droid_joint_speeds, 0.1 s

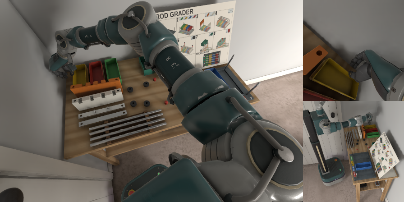R joints 93 8 -120 50 -47 33 124, 715 69 66, 25 -7 -97, 26 97 0, 13, tips 15 33 124, 23 61 125, 6 61 125, -10 40 66, -22 39 60. Torso joints 637. Base. Head -32 59. Camera 113 -38 563, 44 -28 -86, -53 -85 0

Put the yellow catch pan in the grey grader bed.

[-0.15, 0.02, 0.00, -0.03, -0.02, -0.09, -0.09, 0.87, 0.000, 0.000, 0.000, 0.000, 0.000, 0.000, 0.000, 0.000, 0.000, 0.000, 0.000, 0.000, 0.000, 0.000, 0.000, 0.000, 0.000, 0.000, 0.00, 0.00, 0.00]
